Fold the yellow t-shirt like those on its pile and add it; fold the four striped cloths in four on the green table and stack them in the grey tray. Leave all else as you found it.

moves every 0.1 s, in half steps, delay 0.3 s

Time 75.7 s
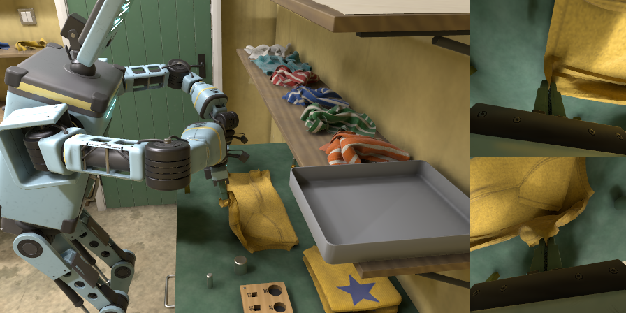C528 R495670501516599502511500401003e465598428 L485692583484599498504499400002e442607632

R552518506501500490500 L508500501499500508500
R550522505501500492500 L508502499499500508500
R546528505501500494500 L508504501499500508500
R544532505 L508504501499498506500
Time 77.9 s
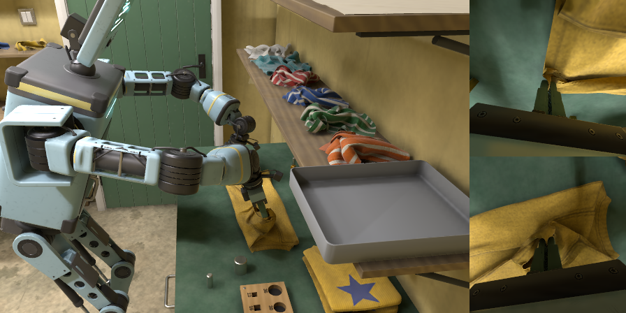C528 R526690503531595503511500401003e469611441 L492695584466594496504497400002e448614620

hold
R500500500500500500532 L502500500500500500528
hold
hold
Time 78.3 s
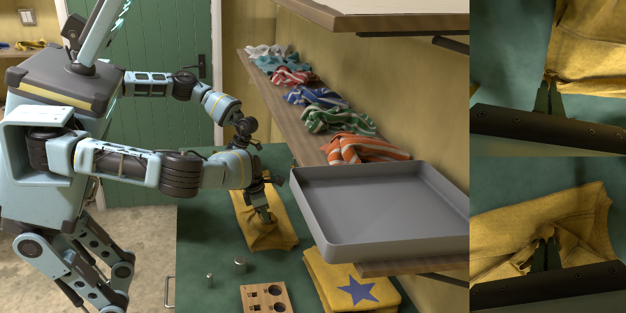C528 R528693502531595503510500401003e469613442 L494695584466594497504498400002e449614618

hold
hold
hold
R500490500 L500492500500500498500
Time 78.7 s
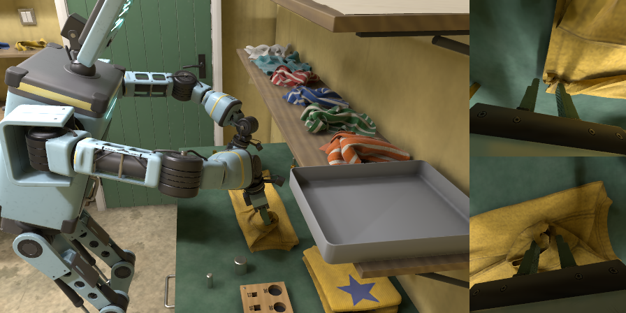C528 R528693502531595503510500401035e469613442 L494695584466594497504498400030e449614618

R498478500 L502482502500498496500
R496464498 L504470502501498492500
R492454495 L504462504499500488503e489462527
R488444485500498504500 L501450508500500482500
R481442472499500510503 L497442510502500478500
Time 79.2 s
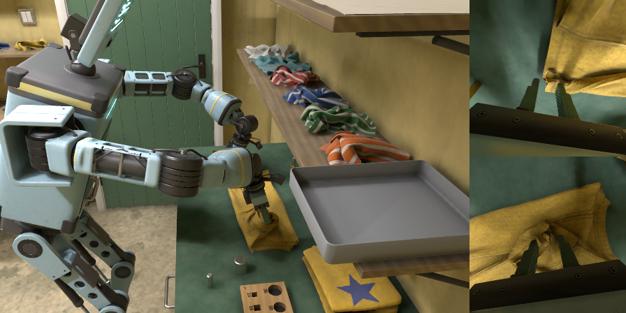C528 R528691502531595503510500401035e469612441 L495693584467595497505498400030e449613619

R472450459499500512500 L489446511502500478500
R470460446499500510500 L483452510502500480505
R469470438499500510500 L479462508502500484500
R469478438499500510500 L477468508502500486500
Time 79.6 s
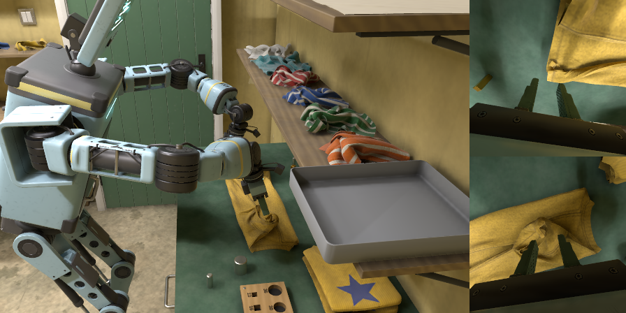C528 R525679499528596503511500401038e468605435 L495683586480598498504498400033e445603627

R474488445499500508500 L479478508501500488500
R479492453499500506503e480488462 L481484506501500490500
R482498464 L485488504501500494500
R487500474498500502500 L490492503500500496500
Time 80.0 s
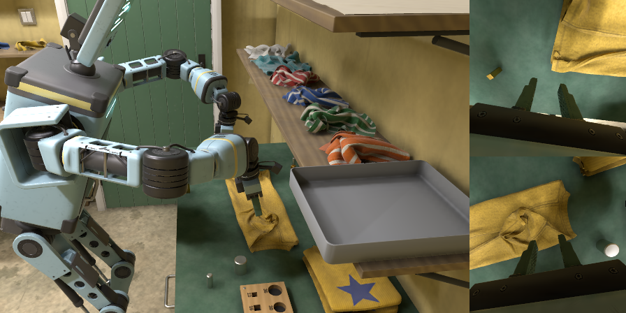C528 R518672486520598503511500401038e464601423 L490674588494600499504499400038e438596637

R493502487498500502500
hold
R502500500
hold
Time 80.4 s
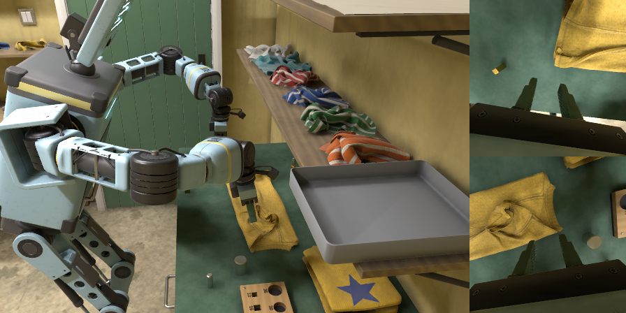C528 R514671478518598502511500401041e460599416 L487671589499600500504500400038e434594641

hold
hold
R498500500 L498500500
R496500500 L494500499 B502500500
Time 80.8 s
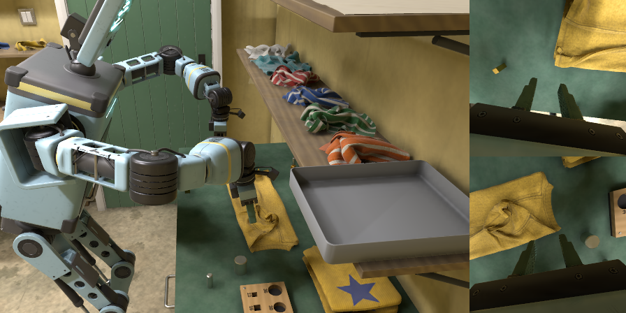C528 R514671477517598502511500401041e460599416 L487671589499600500504500400038e434594641

R492500499 L492500501 B504500500
R488500499 L490500499 B507500500
R484500498 L484500498 B509500500
R480500498 L480500498 B510500500
R476502497 L476502497 B511500500
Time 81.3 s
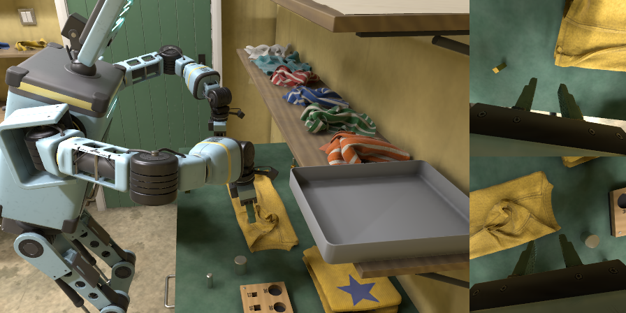C528 R514671477518598502511500401041e460599415 L486671589500600500504500400038e435594641

R474500497 L474500497 B513500500
R472500497 L474500497 B514500500
R472502497 L472502497 B515500500
R470502497 L470500497 B516500500
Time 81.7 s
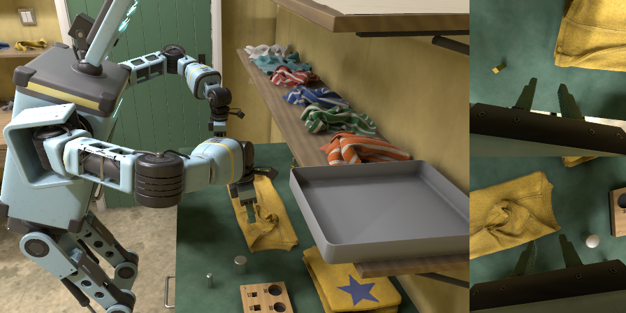C528 R513671477518598502511500401041e463599413 L486671589500600500504500400038e437594644

R470500497 L470500497 B516500500
R470500497 L470500497e489492509 B515500500
R470500497e490494485 L470500497 B514500500
R470498497e491492489 L472498497 B514500500
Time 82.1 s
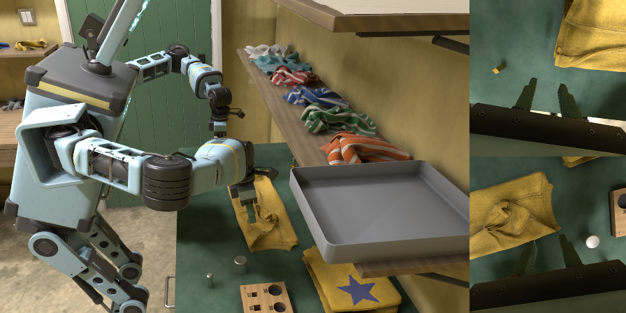C528 R514671477518598501511500401041e467599411 L487671589500600500504500400038e441594647

R474498497 L474500497 B513500500
R478500498 L478500498 B512500499
R480502498 L480502498 B510500499
R482500498 L482500498 B508500500
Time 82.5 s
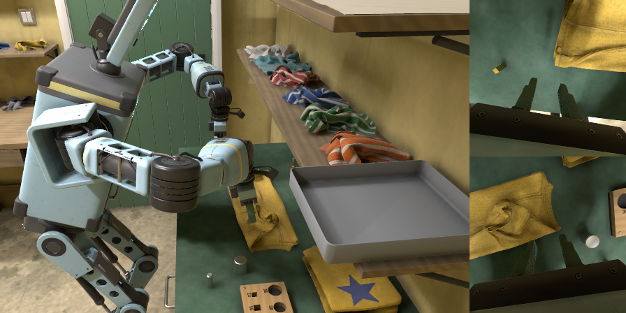C528 R514671477518598501511500401041e472598409 L487671589500600500504500400038e445593649

R486500499 L486498499 B507500501
R492500499 L490498499 B505500500
R496500500
R498500500
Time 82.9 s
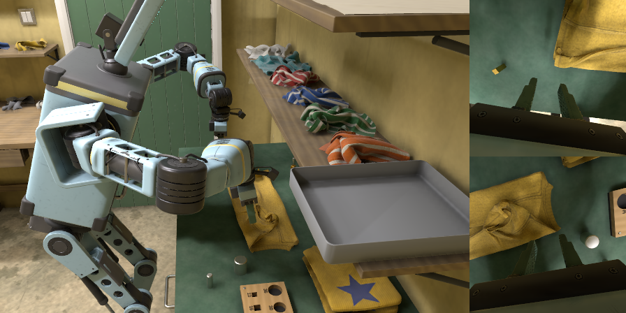C528 R514671477518598501511499401041e475598408 L487671589499600500504500400038e448593651

R498498500502500500500
hold
hold
hold
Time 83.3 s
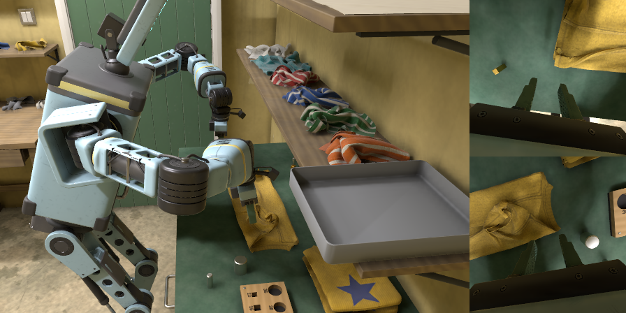C528 R514671477518598501511499401041e476599407 L487671589499600500504500400038e449593652

R500500502
B500499500
R499500506 B500497500
R499500508 B500495500
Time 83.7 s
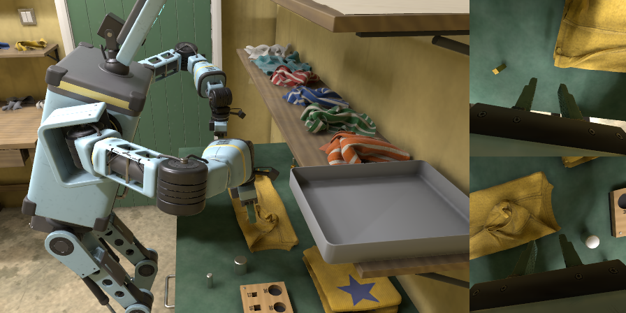C528 R514671477517598502511500401041e475599407 L487671589499600500504500400038e449593652

R499500510 B500494500
R498500514 B500493500
R498500518 B500492500
R498500518 B500491500
